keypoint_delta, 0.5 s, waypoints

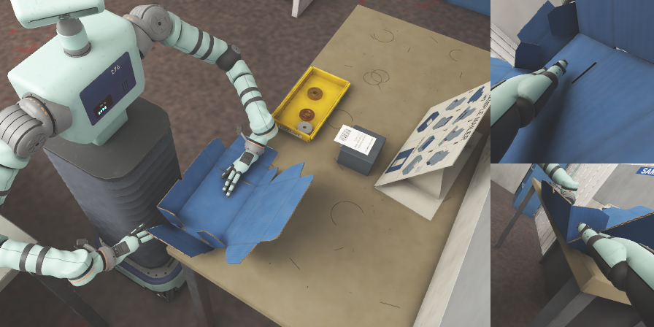R -296 1171 510, 28 90 34, 82 -41 40, 23, tips 47 87 62, 23 118 84, 3 128 87. L -24 1198 747, -21 95 -23, 41 30 86, 25, tips 46 -87 62, 22 -120 81, 3 -129 85. Base. Camera 2063, 0 83 56, 100 0 0

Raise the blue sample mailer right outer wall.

R532478513487503500490500511t500500500i499504496m500503497 L498510497498498501510511526t500500500i500501502m499532522
